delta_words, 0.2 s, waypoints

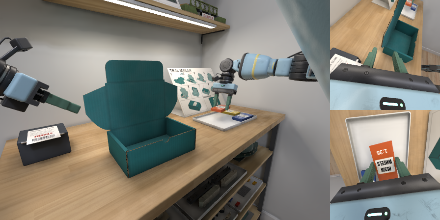R 289 198 771, -18 97 -18, -71 0 71, 54. L -245 92 379, 51 57 64, 78 1 -63, 44. Base. Camera 1086, 0 26 96, 100 1 0

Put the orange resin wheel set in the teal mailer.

R up 42 tipaway 0 close 10 L right 0 B500500500
